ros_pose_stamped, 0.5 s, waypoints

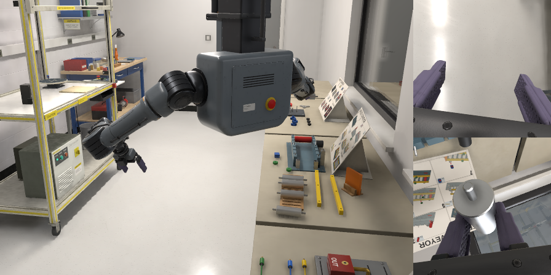R 453 -814 1175, -24 -63 -74, 77 -59 25, 35. L 529 214 932, 19 -50 -85, -80 -58 16, 94. Base. Camera -1120 874 1657, 80 -51 -31, -54 -84 0
right_pose: {position: {x: 0.4533, y: -0.8141, z: 1.1746}, orientation: {x: 0.854, y: 0.373, z: -0.256, w: 0.258}}
right_gripper: {position: 0.0350}
left_pose: {position: {x: 0.5292, y: 0.2144, z: 0.9323}, orientation: {x: 0.867, y: -0.416, z: 0.200, w: 0.190}}
left_gripper: {position: 0.0940}
base: {forward: 0.0000, left: 0.0000, turn_left: 0.000}

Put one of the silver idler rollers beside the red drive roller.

right_pose: {position: {x: 0.4445, y: -0.8159, z: 1.0366}, orientation: {x: 0.867, y: 0.325, z: -0.268, w: 0.268}}
right_gripper: {position: 0.0005}
left_pose: {position: {x: 0.5291, y: 0.2142, z: 0.8159}, orientation: {x: 0.866, y: -0.416, z: 0.200, w: 0.190}}
